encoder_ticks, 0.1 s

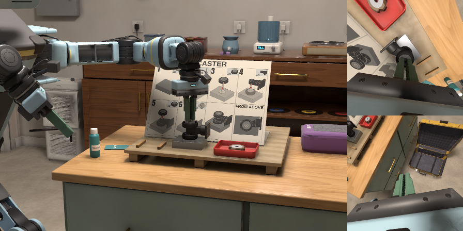R joints 152 36 -114 122 -105 41 47, 515 -38 873, 41 49 -77, 76 -65 0, 4. L joints 121 72 -82 89 89 -93 -18, 525 496 803, 1 -1 -100, -58 -81 0, 8. Torso joints 266. Base. Camera 1309 -791 1154, -54 81 -23, 84 55 -1
3781,2456,748,3442,855,2509,2584,4,3422,2862,1113,3057,3056,994,1838,8,266,0,0,2048

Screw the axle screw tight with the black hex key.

3779,2455,747,3441,852,2509,2585,0,3434,2861,1095,3057,3058,999,1504,0,267,0,0,2048
